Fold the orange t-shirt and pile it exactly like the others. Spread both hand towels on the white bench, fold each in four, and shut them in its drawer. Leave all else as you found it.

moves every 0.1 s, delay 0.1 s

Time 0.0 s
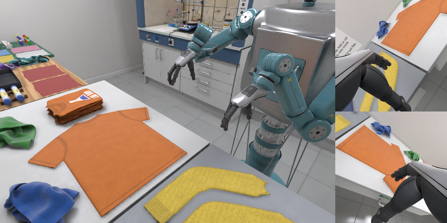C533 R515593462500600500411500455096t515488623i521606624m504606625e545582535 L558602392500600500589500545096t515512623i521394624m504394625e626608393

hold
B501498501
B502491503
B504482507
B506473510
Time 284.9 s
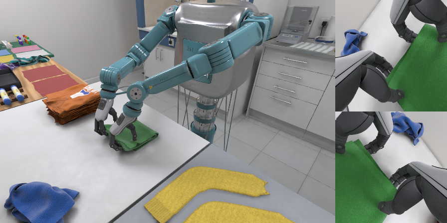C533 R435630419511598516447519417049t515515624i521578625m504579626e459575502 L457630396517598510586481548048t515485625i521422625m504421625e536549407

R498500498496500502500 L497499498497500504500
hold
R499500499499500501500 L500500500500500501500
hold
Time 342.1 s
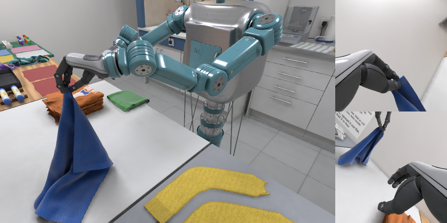C533 R432583450479593469448463423050t515514624i521579625m504579625e456576552 L429558371433574495574567506000t516464626i522450626m503453625e533569407

L486500512500503500500 B498499515
L486499512500503500500 B498499514
L487500510500503500500 B498498513
L488500510500503500500 B498498512
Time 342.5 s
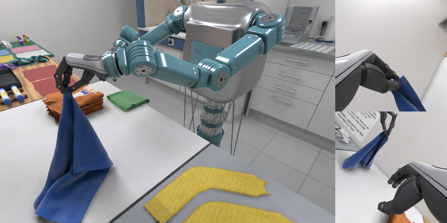C533 R435583445481593468451463421050t515514624i521579625m504579625e455576547 L429558371434575495574567506000t516464626i522450626m503453625e535565408

L488500510 B498499511
L490499508500502500500 B498499510
L491500507500502500500 B499499509
L492500507500502501500 B499499508
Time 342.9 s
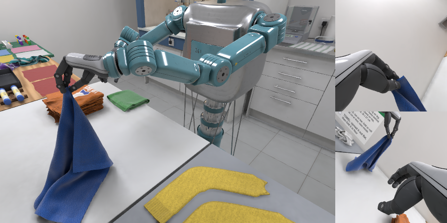C533 R437583442482593468454463419050t515514624i521579625m504579625e453576545 L429558371434575495574567506000t516464626i522450626m503453625e536561409

L492500506 B499499507
L494500505500501500500 B499499506
L495499505500501500500 B499500505
L495500504500501500500 B499500504
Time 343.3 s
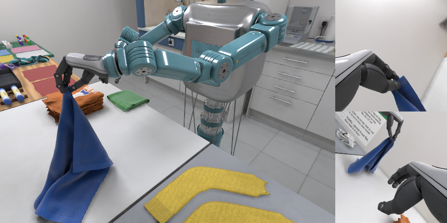C533 R439583440483593467456463418050t515514624i521579625m504579625e453576543 L429558371433574495574567506000t516464626i522450626m503453625e536558410

L497500502 B500500504
L498500501
hold
hold
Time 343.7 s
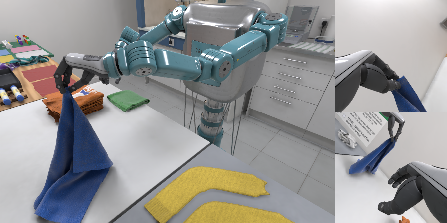C533 R439583438483593467456463418050t515514624i521579625m504579625e452576541 L429558371433574495574567506000t516464626i522450626m503453625e537557410

L500500501
hold
hold
hold
hold
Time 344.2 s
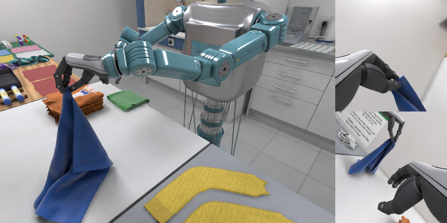C533 R439583438483593467456463418050t515514624i521579625m504579625e452576541 L429558371433574495574567506000t516464626i522450626m503453625e537557410

hold
L504493501
L509486502500499501500e507510495
L512482503e511512491
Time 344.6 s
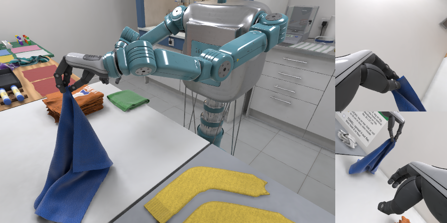C533 R439583438483593467456463418050t515514624i521579625m504579625e452576541 L429557371433574495574567506000t516464626i522450626m503453625e537557410

L513481504500499502500e512511490
L515478504500499502500e513508488
L517474505500499502500e513506489
L519471506500499502500e510506492
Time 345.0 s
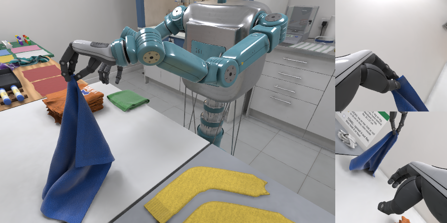C533 R439583438483593467456463418050t515514624i521579625m504579625e452576541 L435549373432573493572569507000t516464626i522450626m503453625e542562406

L521469507500499503500e507505494
L522467507499498503500
L523466507499498503500
L524468507500499503500
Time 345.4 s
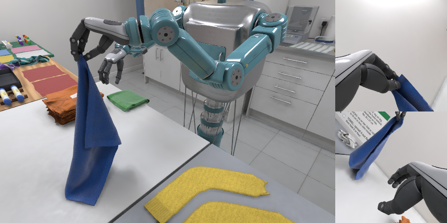C533 R439583438483593467456463418050t515514624i521579625m504579625e452576542 L443536375429570491569572508000t516464626i522450626m503453625e545564403

L523469506500500503500
L521472506500500502500
L520474506500500502500
L518477506500499502500
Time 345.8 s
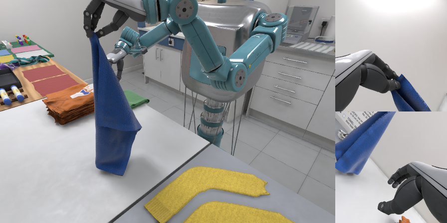C533 R439583438483593467456463418050t515514624i521579625m504579625e452576541 L453523378426567490566574509000t516464626i522450626m503453625e547563401

L516480505499499502500e496497502
L513483504e494498505
L511486504500500501500e495497504
L507491502500500501500e497498502
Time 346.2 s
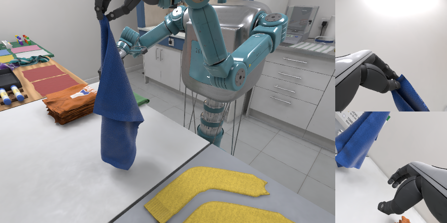C533 R439583438483593467456463418050t515514624i521579625m504579625e452577541 L460514380425565489564576509000t516464626i522450626m503453625e546562401

hold
hold
hold
hold
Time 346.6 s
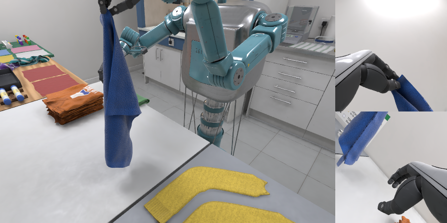C533 R439583438483593467456463418050t515514624i521579625m504579625e452577541 L461512381424564489564577509000t516464626i522450626m503453625e545562402

hold
hold
hold
hold
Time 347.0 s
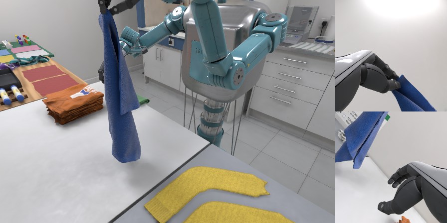C533 R439583438483593467456463418050t515514624i521579625m504579625e452577541 L461512381424564489564577509000t516464626i522450626m503453625e545562402

hold
hold
hold
hold
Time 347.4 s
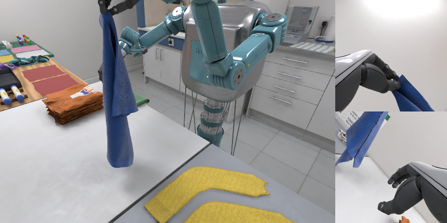C533 R439583438483593467456463418050t515514624i521579625m504579625e452577541 L461512381424564489564577509000t516464626i522450626m503453625e545562402

hold
hold
hold
hold
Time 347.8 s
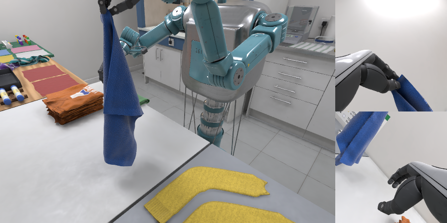C533 R439583438483593467456463418050t515514624i521579625m504579625e452577541 L461512381424564489564577509000t516464626i522450626m503453625e545562402

hold
hold
hold
hold
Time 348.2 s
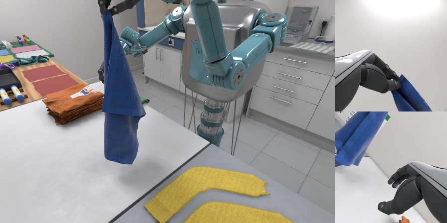C533 R439583438483593467456463418050t515514624i521579625m504579625e452577541 L461512381424564489564577509000t516464626i522450626m503453625e545562402

hold
hold
hold
hold
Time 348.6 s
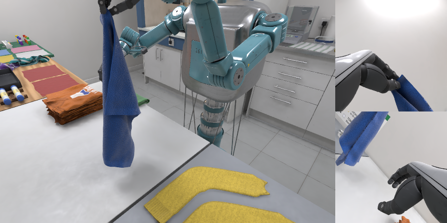C533 R439583438483593467456463418050t515514624i521579625m504579625e452577541 L461512381424564489564577509000t516464626i522450626m503453625e545562402

hold
hold
hold
hold
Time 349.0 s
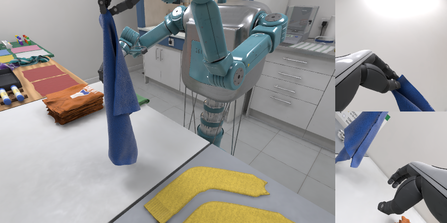C533 R439583438483593467456463418050t515514624i521579625m504579625e452577541 L461512381424564489564577509000t516464626i522450626m503453625e545562402

hold
hold
hold
hold
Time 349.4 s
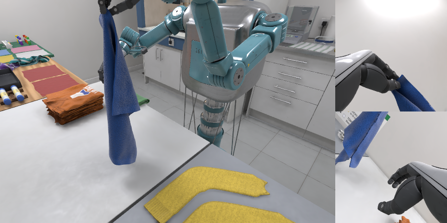C533 R439583438483593467456463418050t515514624i521579625m504579625e452577541 L461512381424564489564577509000t516464626i522450626m503453625e545562402

hold
hold
hold
hold
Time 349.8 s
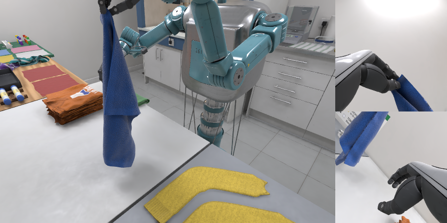C533 R439583438483593467456463418050t515514624i521579625m504579625e452577541 L461512381424564489564577509000t516464626i522450626m503453625e545562402

hold
hold
hold
hold
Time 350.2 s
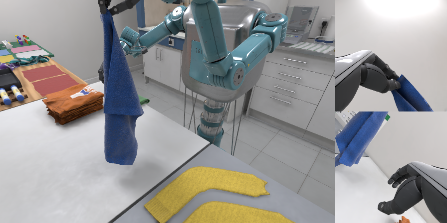C533 R439583438483593467456463418050t515514624i521579625m504579625e452577541 L461512381424564489564577509000t516464626i522450626m503453625e545562402

hold
hold
hold
hold
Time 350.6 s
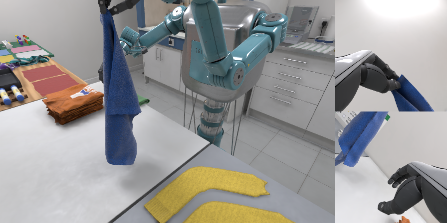C533 R439583438483593467456463418050t515514624i521579625m504579625e452577541 L461512381424564489564577509000t516464626i522450626m503453625e545562402

hold
hold
hold
hold
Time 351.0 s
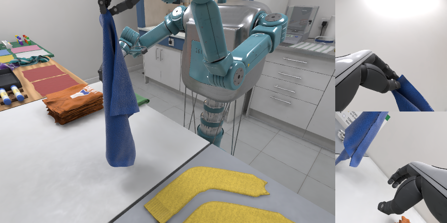C533 R439583438483593467456463418050t515514624i521579625m504579625e452577541 L461512381424564489564577509000t516464626i522450626m503453625e545562402

hold
hold
hold
hold
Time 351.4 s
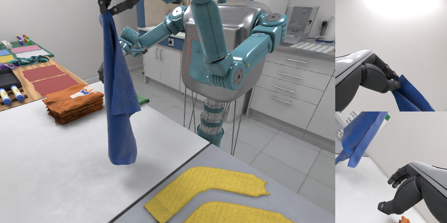C533 R439583438483593467456463418050t515514624i521579625m504579625e452577541 L461512381424564489564577509000t516464626i522450626m503453625e545562402

hold
hold
hold
hold
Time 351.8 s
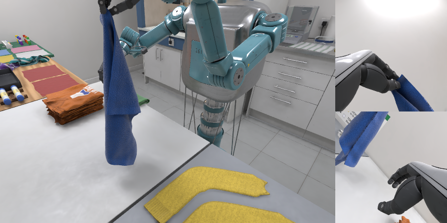C533 R439583438483593467456463418050t515514624i521579625m504579625e452577541 L461512381424564489564577509000t516464626i522450626m503453625e545562402

hold
hold
hold
hold
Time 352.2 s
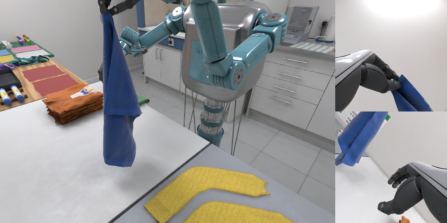C533 R439583438483593467456463418050t515514624i521579625m504579625e452577541 L461512381424564489564577509000t516464626i522450626m503453625e545562402

hold
hold
hold
hold
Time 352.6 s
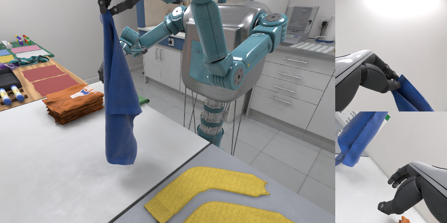C533 R439583438483593467456463418050t515514624i521579625m504579625e452577541 L461512381424564489564577509000t516464626i522450626m503453625e545562402

hold
hold
hold
hold
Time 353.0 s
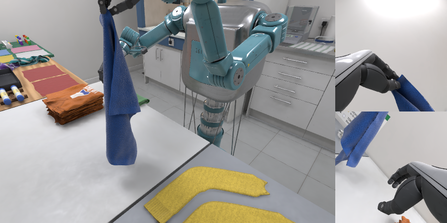C533 R439583438483593467456463418050t515514624i521579625m504579625e452577541 L461512381424564489564577509000t516464626i522450626m503453625e545562402

hold
hold
R501500500
R505502501498503497500t500495500i500505500m500505500
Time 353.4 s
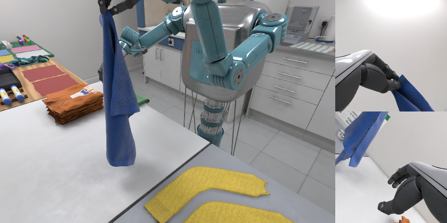C533 R439583438483593467456463418050t515514624i521579625m504579625e452577541 L461512381424564489564577509000t516464626i522450626m503453625e545562402

R510503501496506493500
R513504502495507492500
R514504502495507491500
R514505502495508491500
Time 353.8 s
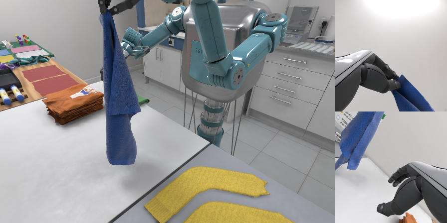C533 R443584439488592463448463423059t515510624i521584625m504584625e454580542 L461512381424564489564577509000t516464626i522450626m503453625e545562402

R514505501494509491500
R515505500494509491500
R515505500494509490500
R514506500494509489500
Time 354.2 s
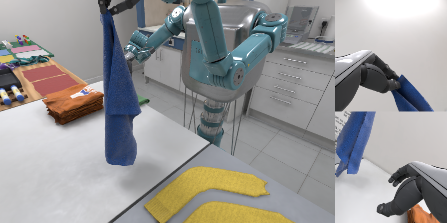C533 R449586439495590457435464433060t515509624i521584625m504584625e459586541 L461512381424564489564577509000t516464626i522450626m503453625e545562402

R514506500493509489500
R514506498493510489500
R514507497493510489500
R512507495493510488500
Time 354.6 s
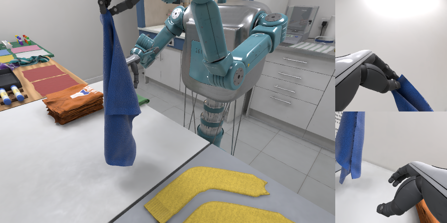C533 R456588438503586448421470447060t515509624i521584625m504584625e466592539 L461512381424564489564577509000t516464626i522450626m503453625e545562402

R511507494492511488500
R510508493491512491500
R511508492490513494500e526516494
R511508492489514496500
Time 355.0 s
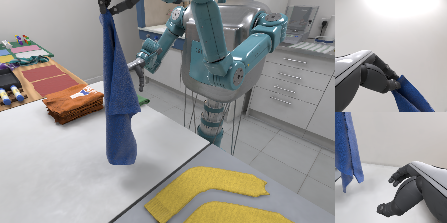C533 R461591435507578438410478463060t515509624i521584625m504584625e475600536 L461512381424564489564577509000t516464626i522450626m503453625e545562402

R511508492488515496500
R510508491488514497500
R510508491489514497500e526510493
R510508491489514497500e516506493
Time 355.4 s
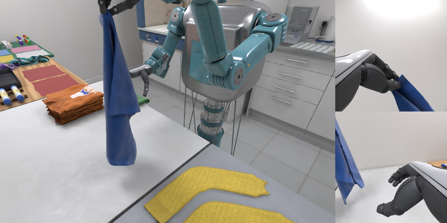C533 R465594431497566425403480486060t515509624i521584625m504584625e488606534 L461512381424564489564577509000t516464626i522450626m503453625e545562402

R509507491489513497500e512503492
R509507491489512497500e512503490
R508507491490512497500e516503489
R507507491490512497500e521504487
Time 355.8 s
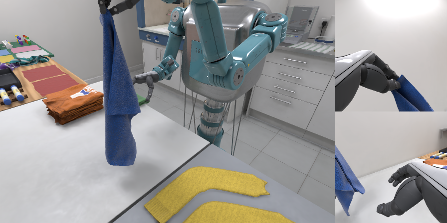C533 R468596427484554417402483508060t515509624i521584625m504584625e494608530 L461512381424564489564577509000t516464626i522450626m503453625e545562402

R507506491491512497500e523503486
R507506491491511497500
R507506491491510498500
R506506491492509498500
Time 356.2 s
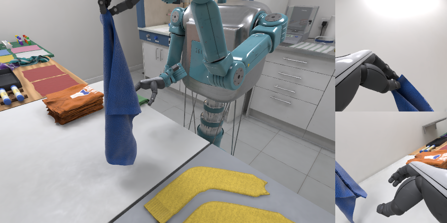C533 R471598423472543414404490527060t515509624i521584625m504584625e503609525 L461512381424564489564577509000t516464626i522450626m503453625e545562402

R505505491492509497500e508497485
R504505491492510497500e500495483
R504504491493509498500e497494483
R502503494496505499500e498496489
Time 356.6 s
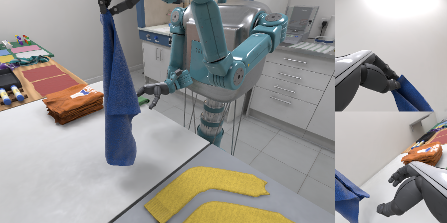C533 R472600419461533414409497541060t515509624i521584625m504584625e507608518 L461512381424564489564577509000t516464626i522450626m503453625e545562402

Re499499496
hold
hold
hold
hold
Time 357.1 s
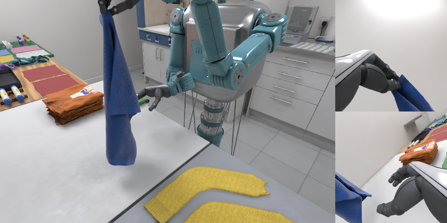C533 R473601418457531415411500545060t515509624i521584625m504584625e507607516 L461512381424564489564577509000t516464626i522450626m503453625e545562402

hold
R498502498499501500500t500506500i500495500m500495500e496498497
R495503496499502500500e492497495
R492504493498502501500i500495500m500495500e487495492
R491505492498503501500i500499500m500499500e484494490
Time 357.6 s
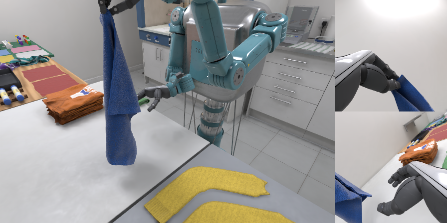C533 R472601417456530415411500546053t515513625i521581625m504581625e505607515 L461512381424564489564577509000t516464626i522450626m503453625e545562402

R490505491498503502500t501505500i500497500m500498500e483492489
R490505491498503501500t501500500i500499500m500499500e485492489
R491504493498502501500t500504500i500496500m500498500e488493491
R493504495498502501500t500499500i500499500e491494493
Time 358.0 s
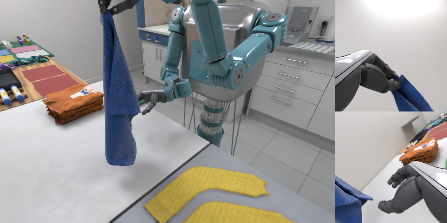C533 R467603413452526416413500550046t515517625i521578626m504578625e499604510 L461512381424564489564577509000t516464626i522450626m503453625e545562402

hold
Ri500501500
hold
hold
hold
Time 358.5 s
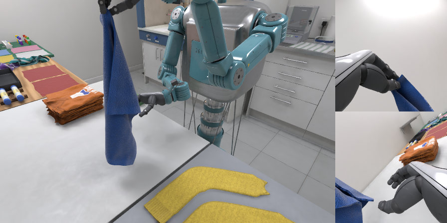C533 R466604412450524417414500551046t515516625i521577626m504577625e496602508 L461512381424564489564577509000t516464626i522450626m503453625e545562402

R499500497
R498500495499499500500e494496495
R497499493e491494494
R497499492499499500500e491494493
R497499490499499501500e492493492
